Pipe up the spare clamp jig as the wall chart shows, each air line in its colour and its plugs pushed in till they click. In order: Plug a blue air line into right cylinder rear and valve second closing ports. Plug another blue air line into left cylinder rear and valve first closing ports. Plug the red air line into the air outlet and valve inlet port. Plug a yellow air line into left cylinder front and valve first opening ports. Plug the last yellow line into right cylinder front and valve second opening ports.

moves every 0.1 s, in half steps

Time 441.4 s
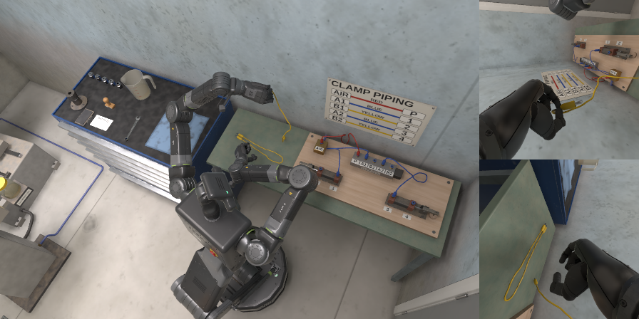C561 R450865454562562549438500578011t518528606i517566608m507544574r490540566l479539560e507808387 L479782475551564557425500567000t517461606i519448609m506455562r490457556l478458550e379797472

hold
hold
hold
hold
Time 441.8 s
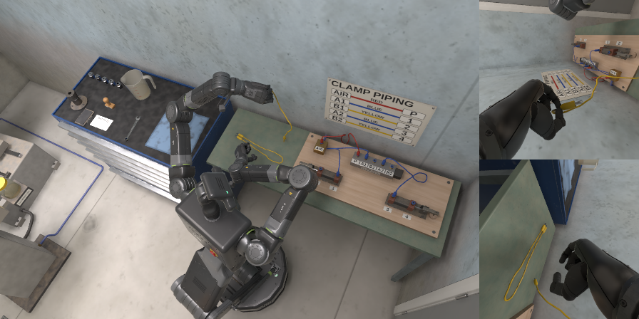C561 R450865454562562549438500578011t518528606i517566608m507544574r490540566l479539560e507808387 L479782475551564557425500567000t517461606i519448609m506455562r490457556l478458550e379797472

hold
hold
hold
hold
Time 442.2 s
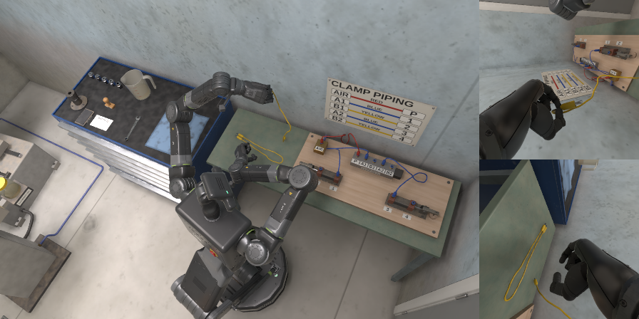C561 R450865454562562549438500578011t518528606i517566608m507544574r490540566l479539560e507808387 L479782475551564557425500567000t517461606i519448609m506455562r490457556l478458550e379797472

hold
hold
hold
hold
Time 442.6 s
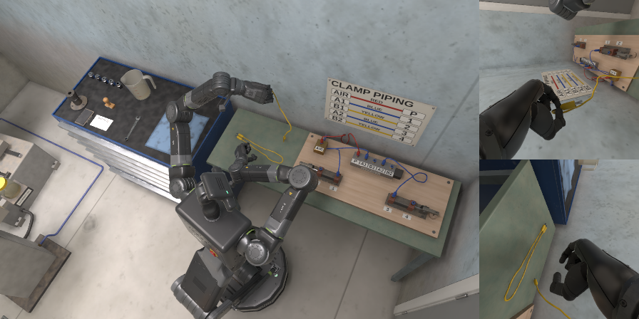C561 R450865454562562549438500578011t518528606i517566608m507544574r490540566l479539560e507808388 L479782475551564557425500567000t517461606i519448609m506455562r490457556l478458550e379797472

hold
R502498504500502500500 L502496498
R507500511500504500500 L504494502
R510504523500506500500e505528508 L509492507
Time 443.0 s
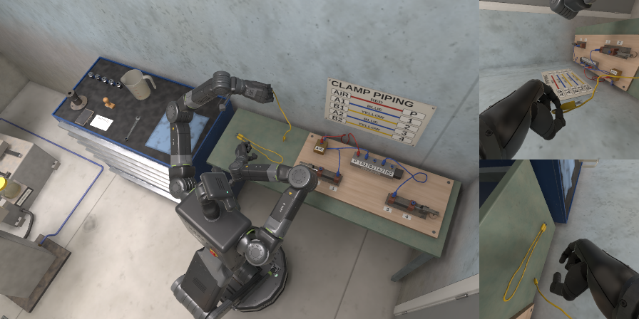C561 R451865456563562548439500580011t518528606i517566608m507544574r490540566l479539560e506809388 L479782475551564557425500567000t517461606i519448609m506455562r490457556l478458550e379797472

R515506533500508500500e503546514 L513490511
R520510544500510500500e506560516 L516486517
R521510552502510500500e500570518 L518482520
R521512554502512500500e496576518 L518484520
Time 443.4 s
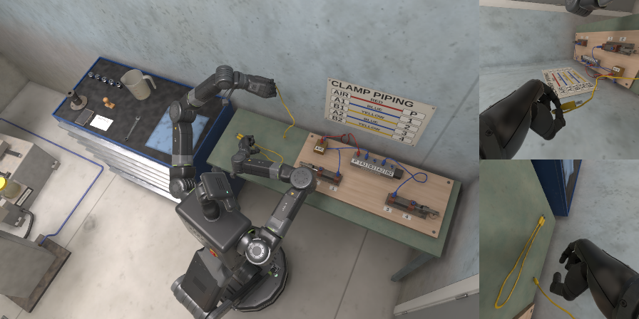C561 R455868465566562543445500583011t518528606i517566608m507544574r490540566l479539560e507821391 L483780479551564557425500567000t517461606i519448609m506455562r490457556l478458550e383795471

R523508554502512500500e490570517 L518480520
R523510554500512500500e485570515 L518482518
R525512554500512500500e479554516 L518484520
R525510554502512500500 L518486520
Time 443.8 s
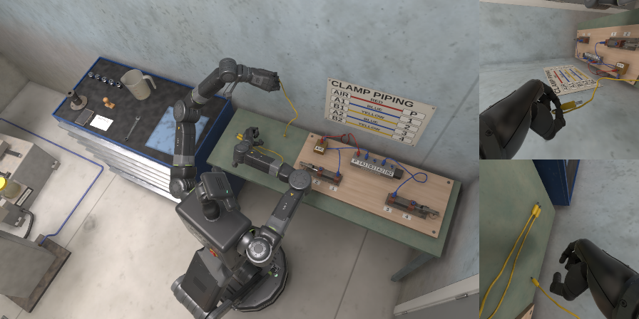C561 R461871479570562536454501589011t518528606i517566608m507544574r490540566l479539560e504834395 L487776485551564557425500567000t517461606i519448609m506455562r490457556l478458550e388794470

R523510554502512500500 L520490522
R519508548502512500500 L520494522
R516506539502510500500 L520496524
R512504525 L520496524
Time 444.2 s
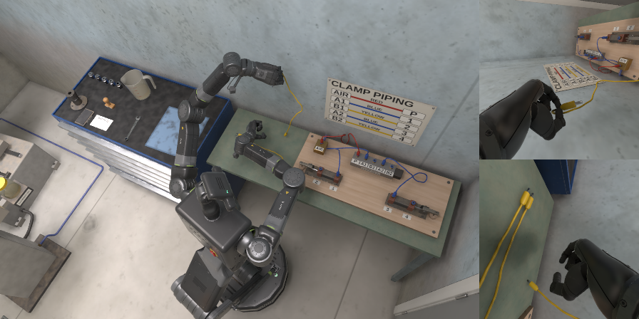C561 R465873488572562530461500592011t518528606i517566608m507544574r490540566l479539560e498837398 L491776491551564557425500567000t517461606i519448609m506455562r490457556l478458550e394793468

R508502515502502500500 L520496520
L518496518
L515496515
R500496498500500500500 L511496509
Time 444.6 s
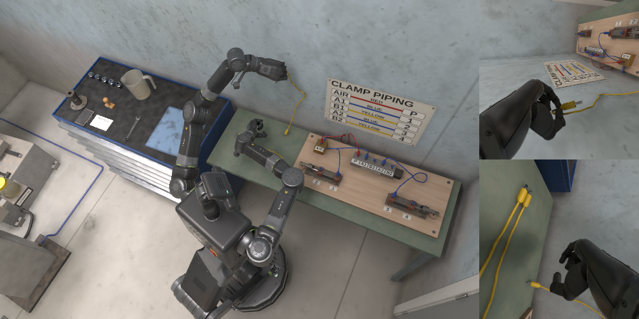C561 R466873490573562530462500592011t518528606i517566608m507544574r490540566l479539560e496837399 L494775496551564557425500567000t517461606i519448609m506455562r490457556l478458550e400792466

L506496503
hold
R500498496 L500498498
hold
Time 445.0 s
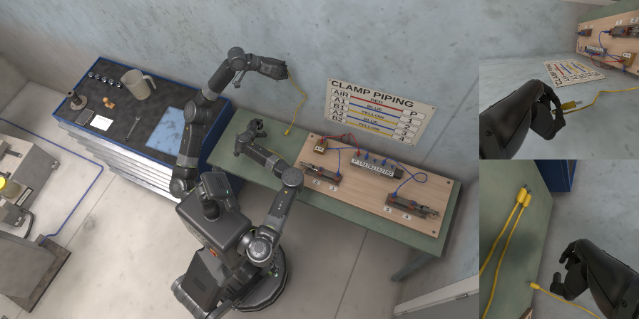C561 R466873490573562530462500593011t518528606i517566608m507544574r490540566l479539560e496837399 L495775497551564557425500567000t517461606i519448609m506455562r490457556l478458550e401792466

hold
hold
hold
hold
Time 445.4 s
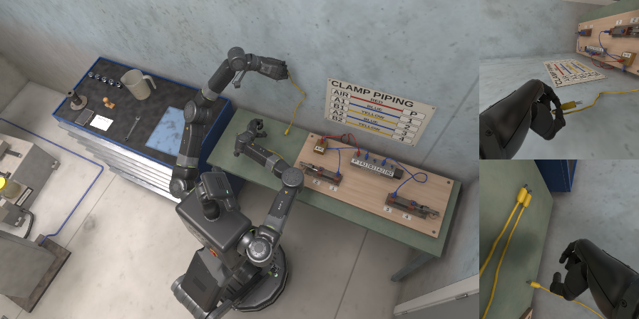C561 R466873490573562530462500593011t518528606i517566608m507544574r490540566l479539560e496837399 L495775497551564557425500567000t517461606i519448609m506455562r490457556l478458550e401792466

hold
hold
hold
R506500495500498502500
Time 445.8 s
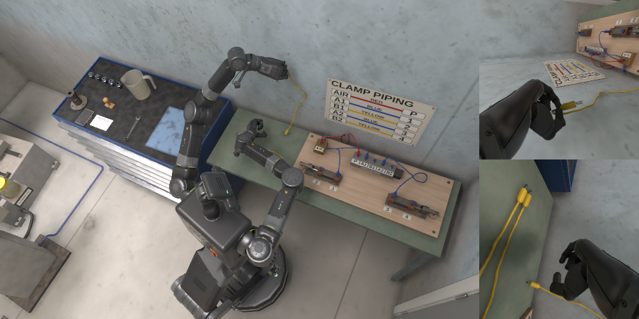C561 R466873490573562530462500592011t518528606i517566608m507544574r490540566l479539560e496837399 L495775497551564557425500567000t517461606i519448609m506455562r490457556l478458550e401792466

R512504495502492504500
R523510494503486506500
R535514493503480508500
R545518492503476512500
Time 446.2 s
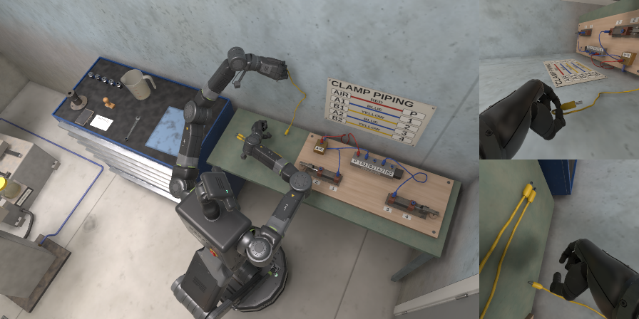C561 R470876490567564537454497588011t518528606i517566608m507544574r490540566l479539560e504840394 L495775497551564557425500567000t517461606i519448609m506455562r490457556l478458550e401792466

R549522489503472514500e567516447
R551524489504468516500e567514443
R553526489504468516500e561514442
R552526493503472514500e545510451
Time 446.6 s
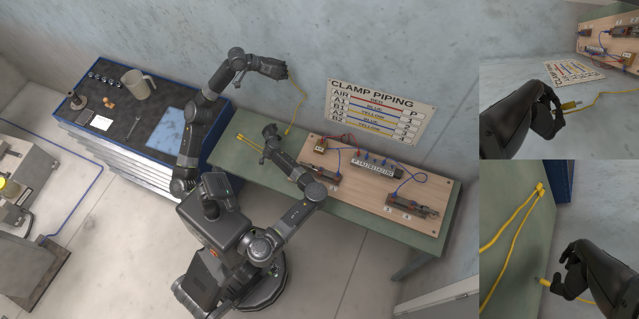C561 R482882489548570553434489574011t518528606i517566608m507544574r490540566l479539560e518843383 L495775497551564557425500567000t517461606i519448609m506455562r490457556l478458550e401792466

R550522501503476512500
R545520510503482508500
R540518516503488506500
R532514519502494504500
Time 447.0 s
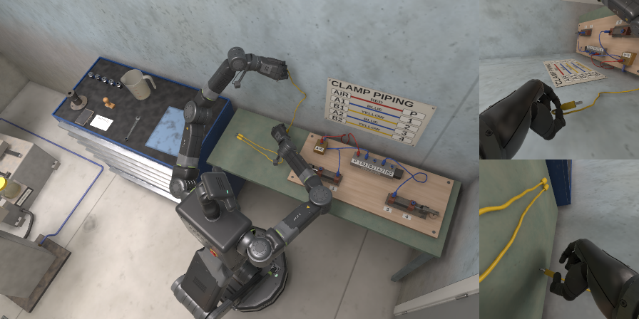C561 R491887492537571559426484566011t518528606i517566608m507544574r490540566l479539560e523842378 L495775497551564557425500567000t517461606i519448609m506455562r490457556l478458550e401792466

R524510520
R515504515
R509502509
hold
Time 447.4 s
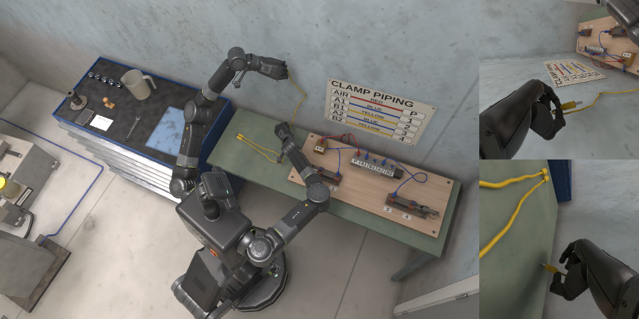C561 R494889495537571560426483565011t518528606i517566608m507544574r490540566l479539560e521841380 L495775497551564557425500567000t517461606i519448609m506455562r490457556l478458550e401792466

hold
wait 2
R502498500
R504498504
R509498507498500500500
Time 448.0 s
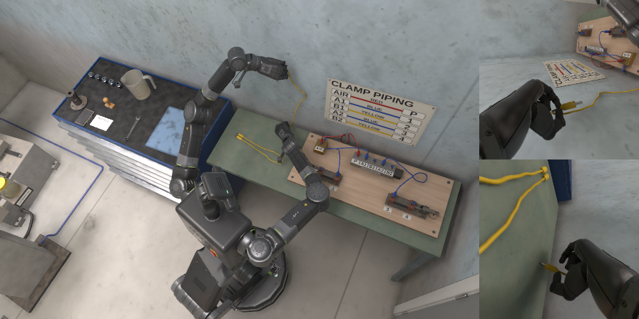C561 R494889496537571560426483566011t518528606i517566608m507544574r490540566l479539560e521841380 L495775497551564557425500567000t517461606i519448608m506455562r490457556l478458550e401792466

R511500511
R511500513496500500500
R513498513t500502500i500497500e484472518
R511496509t500502499i501497499e487478513
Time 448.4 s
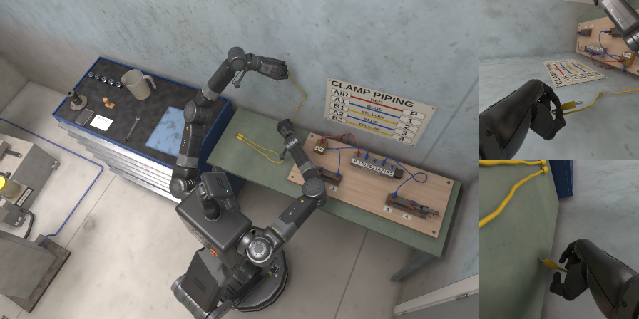C561 R497889499537573558426485566010t518529606i517564608m507544574r490540566l479539560e518836384 L495775497551564557425500567000t517461606i519448608m506455562r490457556l478458550e401792466

R506498503500500502500t500506498i501494497m500500498r500501498l500501498
Rt500500499i500499499m499500500r499500500l500501500
Rt500503499i500496499m500500499r500500499l500500499
Rt500498501i500502501m500500501r500500501l500500501
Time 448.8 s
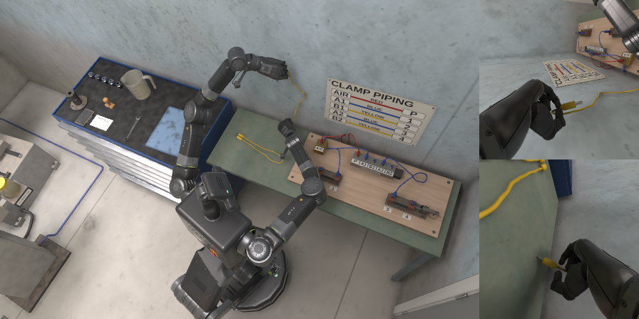C561 R498890500536573558427484566005t518532605i518561607m506543573r490540565l479539559e517835384 L495775497551564557425500567000t517461606i519448608m506455562r490457556l478458550e401792466

Rt500503501i500497501m500500501
Rt500503501i500497501
hold
Rt500503500i501495500
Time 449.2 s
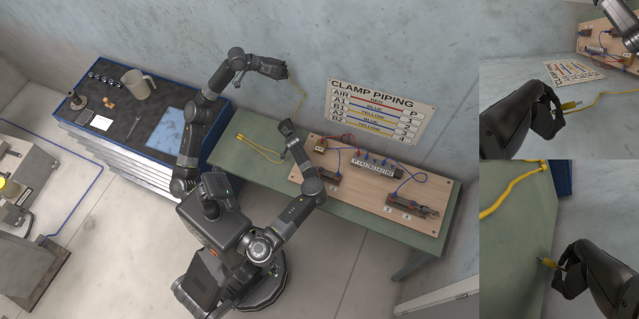C561 R498890500536573558426484566001t518535606i518558608m506543574r490540566l478539559e517835384 L495775497551564557425500567000t517461606i519448608m506455562r490457556l478458550e401792466

Rt500503500i501495500
Ri501495500
Rt500502500i500495500
Rt500503500i500495499
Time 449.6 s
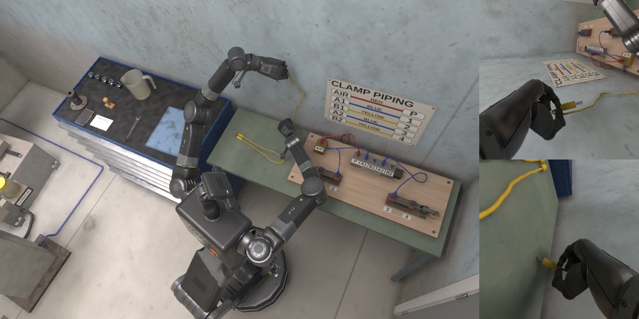C561 R498890500536573558426484566000t518537607i519554609m506543574r490540566l478539559e517835384 L495775497551564557425500567000t517461606i519448608m506455562r490457556l478458550e401792466

Ri501495499
Rt500502499i500499499
Rt501509495i502491494m500500499r500500499l501500499
Rt502517489i503484488m500500497r500500497l501500497
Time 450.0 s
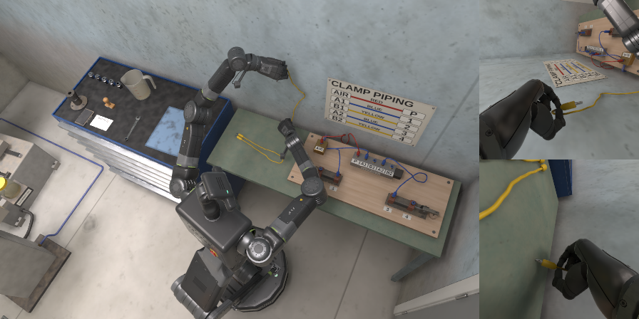C561 R498890500536573558427484566000t518537607i519553609m506543574r490540566l479539559e517835384 L495775497551564557425500567000t517461606i519448608m506455562r490457556l478458550e401792466

Rt503523484i505479483
Rt503522485m500500497r500500497
Rt503518488i504483488m500500497r500500497l500500498
Rt502514491i503487491m500500497l500500498
Rt501510495i502490495m500500497r500500497l500500498
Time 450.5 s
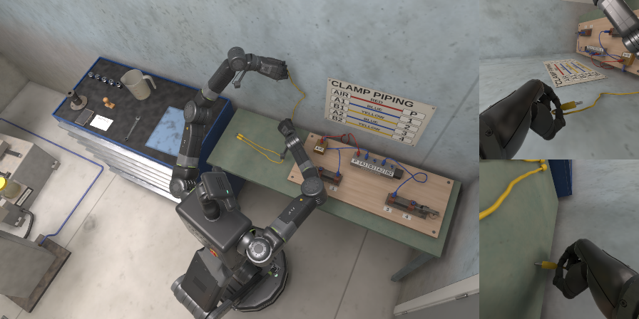C561 R498890500536573558427484566000t518540605i519550607m506543569r490540561l479540555e517835384 L495775497551564557425500567000t517461606i519448608m506455562r490457556l478458550e401792466

Rt501509495i502491495m500500497r500500497l501501498
Rm500500497l501501498
Rm500500497r500501497l500501498
R502494498m500500497l500500498
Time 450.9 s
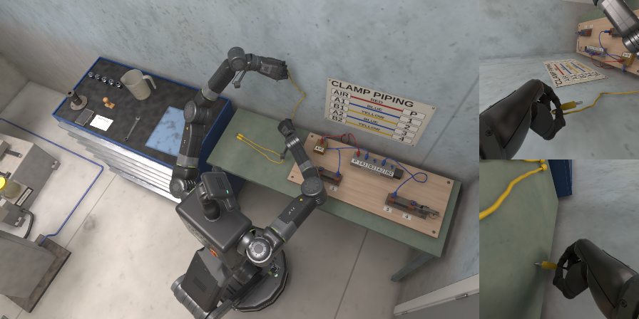C561 R498890500536573558427484566000t517540606i519551607m506544566r491540559l479540553e517835384 L495775497551564557425500567000t517461606i519448608m506455562r490457556l478458550e401792466

R504488502m500501498l500501498
R506482503m500501498r499501499l500501499
R508480503m500501499
R508480503r499502499
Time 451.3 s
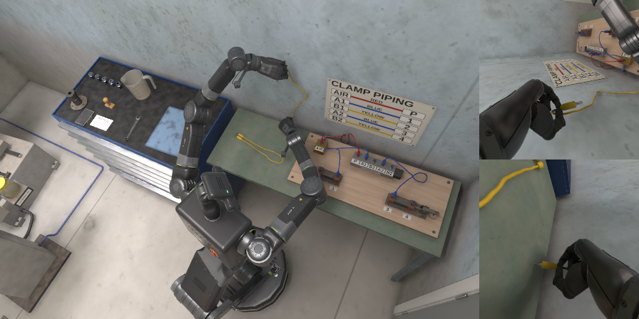C561 R499887501536573558427484566000t517540606i519551607m506545563r490542556l478542551e517833385 L495775497551564557425500567000t517461606i519448608m506455562r490457556l478458550e401792466

R508482503
R506486501
R504492498
hold
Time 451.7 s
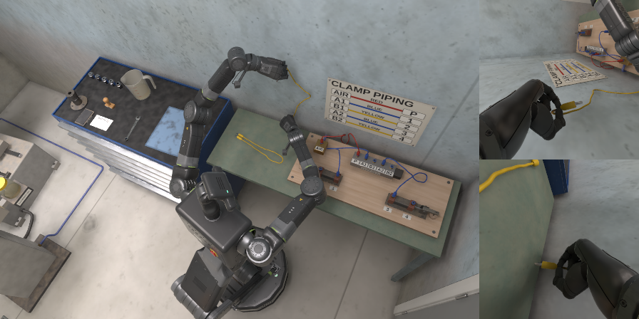C561 R501884502536573558426484566000t517540606i519551607m506545563r490543556l478542551e516834385 L495775497551564557425500567000t517461606i519448608m506455562r490457556l478458550e401792466

hold
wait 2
R500488496 L501502492
R503476494 L503508488502498498500
R509462487e509478491 L503514486504498496500
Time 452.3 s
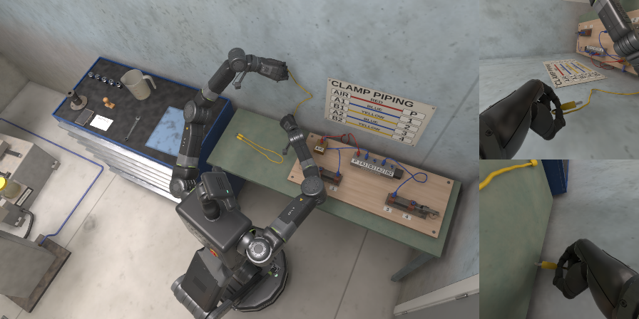C561 R501882502536573558426484566000t517540606i519551607m506545563r490543556l478542551e517833384 L496776496551563558425500566000t517461606i519448608m506455562r490457556l478458550e400793467

R514450479500498498500e516470482 L502520484504498496500
R523440468502498496500 L502526480504498496500
R528436459502498496500 L504528476505498493500e472520519
R539430448504498496500 L505534473505498491500e468520519
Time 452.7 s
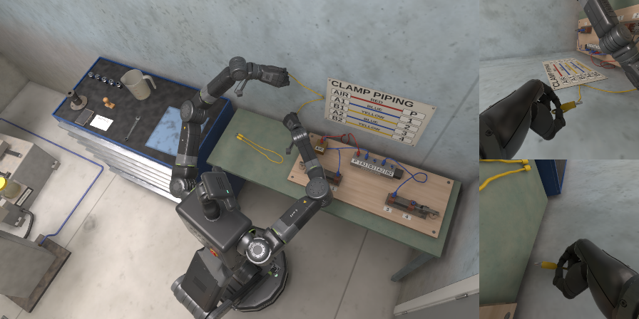C561 R506871496537572559425485565000t517540606i519551607m506545563r490543556l478542551e522825378 L496782493553559561424501565000t517461606i519448608m506455562r490457556l478458550e394797471

R544430437503498494500t501511494i502489493 L505538471505498491500
R553432428503498492500 L505542471507498491500
R555434426505496491500t502513492i503488491 L507544467507498491500
R557436424505496491500t502515491i503486490e538486416 L507546469507498491500
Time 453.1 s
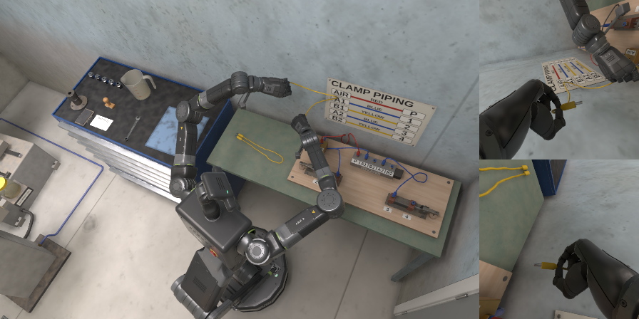C561 R517856483540567562423487563000t518540606i520551607m506545563r490543556l478542551e531819362 L498791487555553565423503564000t517461606i519448608m506455562r490457556l478458550e388802474

R557436422505496491500t503517489i504484488e532486416 L507544469507498491500
R555436424503496492500t503519487i504482486e526496421 L507544469505498493500
R555436426503496492500t504521486i505481485e521498428 L509546467505498493500
R551438431505496491500 L511546465505500493500
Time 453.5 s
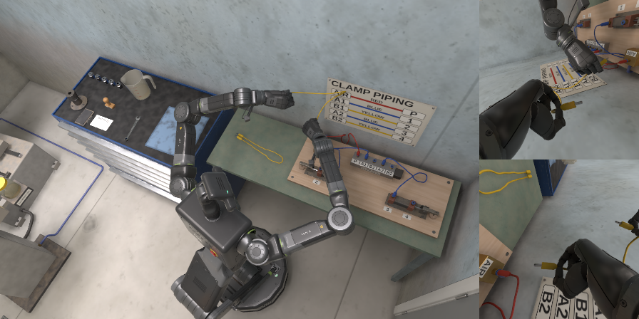C561 R529842467542562566421490560000t518540606i519550607m506545563r490543556l478542551e538817345 L500800481557546568422504562000t517461606i519448608m506455562r490457556l478458550e384806476

R550442433505496491500 L513550465503500494500
R552446437503496492500 L516546462503498494500
R556458440503498492500 L520548460504498496500
R559472448503498494500e506514455 L522546458504498496500
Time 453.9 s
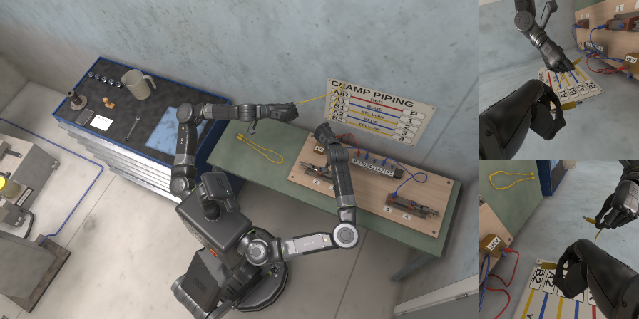C561 R541832454544557569419493558000t518540606i519550607m506545563r490543556l478542551e540819332 L504811473558542570422506562000t517461606i519448608m506455562r490457556l478458550e386810477

R564484452503498494500t503517489i504484488l500500499e504516461 L526546455504500496500e532514499
R566496455503498494500t502513492i503488492m500501499r500501499l500501499e505524469 L528546453504500496500e538514500
R568502459503498494500t501510495i502490494e503524474 L530546453504498496500
R569510461503496494500e502524476 L531550451504498496500
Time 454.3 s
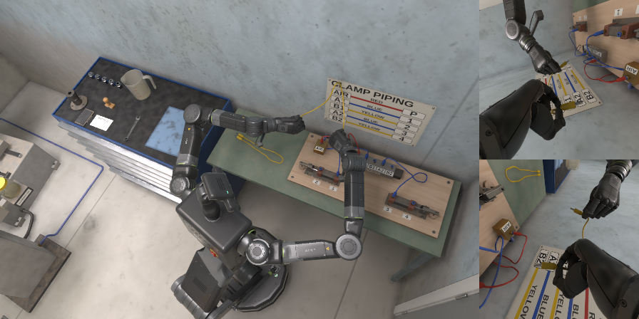C561 R555831444545553571417495556000t517540606i519550607m506546562r490543555l478543550e541823325 L510821464558539571421506561000t517461606i519448608m506455562r490457556l478458550e394815477

R567508465505498491500l500499500 L533548449504500496500
R563512468503498494500 L533548447504500496500
R563514468503498494500m500499501 L533552449504498496500
R563512470503498494500 L533552451
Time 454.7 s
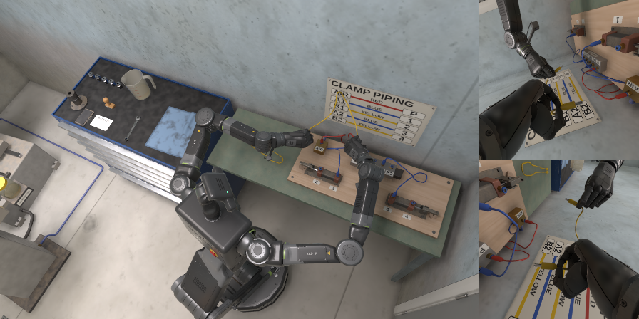C561 R570833437546549574416497554000t517540606i519550608m506546562r490544555l478542550e542828321 L519832453559535573421507561000t517461606i519448608m506455562r490457556l478458550e406822475

R560512472503498494500 L532552453502500498500
R552518475503498494500r500500501 L530554457502500498500
R544528478501498494500e502512502 L528556461502500498500
R536542480 L527556463502500498500
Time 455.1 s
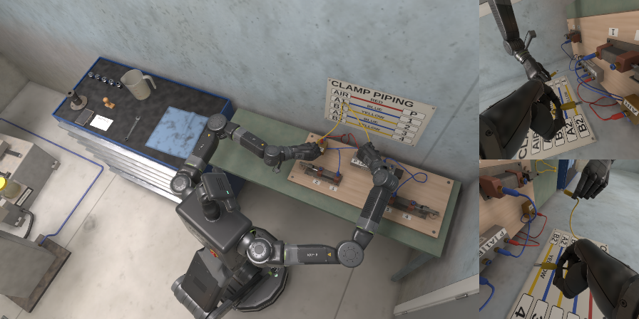C561 R582837432547545576415499553000t517540606i519550608m507545563r490544556l478542550e542832321 L525843444559534573421508560000t517461606i519448608m506455562r490457556l478458550e417831471

R528548483502500498500 L523554470e536534478
R521554486502500498500 L520548474
R513560491 L516544476
R506560495 L512538481
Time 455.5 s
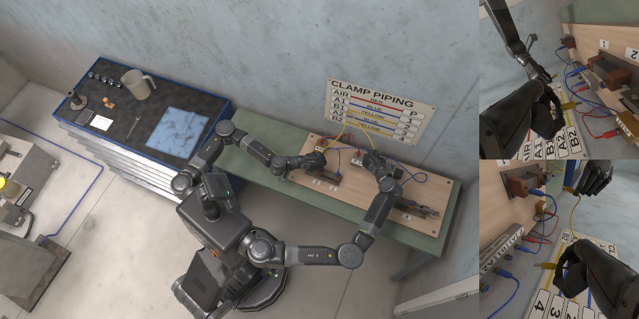C561 R588850429547544577415500552000t517540606i519551608m507545563r490544556l478542550e542837320 L531855437559533574421508560000t517461606i519448608m506455562r490457556l478458550e423838467

R500554498 L511532485
R494542501 L509526489
R492532503 L505518489
R494520503 L501512494
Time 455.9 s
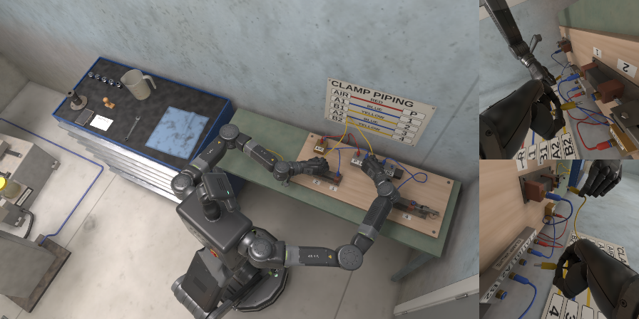C561 R588860429547544576415500552000t517540606i519551608m507545563r490544556l478542550e541842320 L534861435559533574421508560000t517461606i519448608m506455562r490457556l478458550e426843465

R494512503 L500506498
R494502503 L500502498
hold
hold
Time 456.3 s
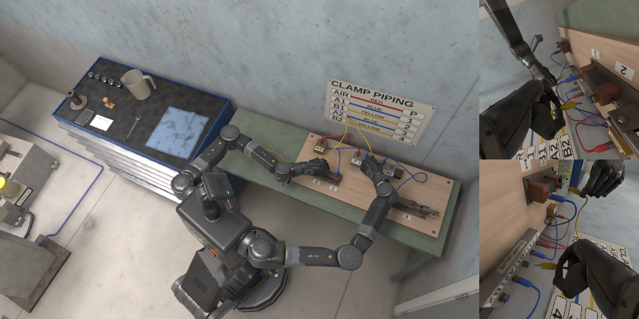C561 R588862429547544576415500552000t517540606i519551608m507545563r490544556l478542550e541843320 L534863434559533574421508560000t517461606i519448608m506455562r490457556l478458550e427844464

hold
hold
L496498500
R494496501 L494498503
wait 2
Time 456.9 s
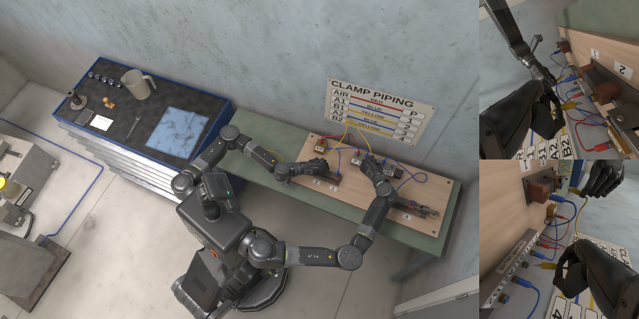C561 R587862429547544576415500552000t517540606i519551608m507545563r490544556l478542550e541843320 L534863434559533574421508561000t517461606i519448608m506455562r490457556l478458550e426844464

hold
L494498501501500492500
L490500501502500484500
L490502501502500480500
